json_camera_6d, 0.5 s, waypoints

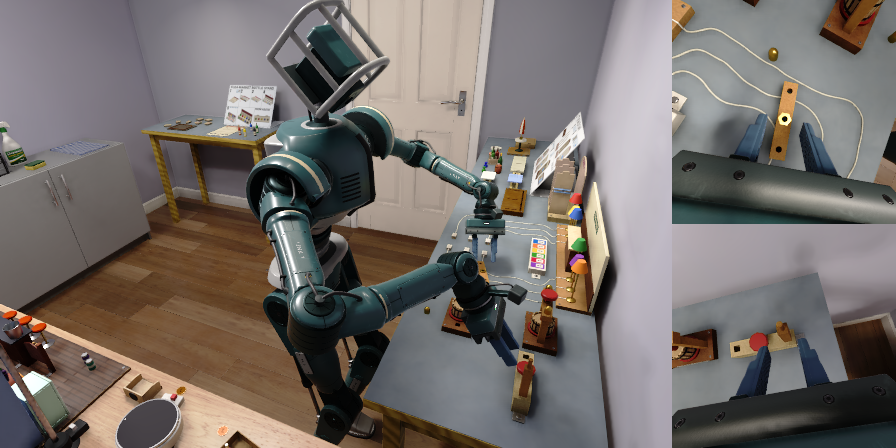R 346 253 809, 56 81 17, -43 46 -78, 35. L 459 106 1267, -4 100 -4, -98 -3 17, 42. Base. Camera 777, -6 -88 -48
{"right": {"position": [0.346, 0.253, 0.809], "rotation": [0.709, -0.365, -0.603, -0.428, 0.457, -0.780], "gripper": 0.035}, "left": {"position": [0.459, 0.106, 1.267], "rotation": [-0.172, -0.048, -0.984, -0.984, -0.029, 0.173], "gripper": 0.042}, "base": [0.000, 0.000, 0.000]}

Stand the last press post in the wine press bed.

{"right": {"position": [0.380, 0.302, 0.817], "rotation": [0.706, -0.362, -0.609, -0.436, 0.455, -0.776], "gripper": 0.035}, "left": {"position": [0.459, 0.105, 1.267], "rotation": [-0.171, -0.048, -0.984, -0.984, -0.029, 0.173], "gripper": 0.042}, "base": [0.000, 0.000, 0.000]}
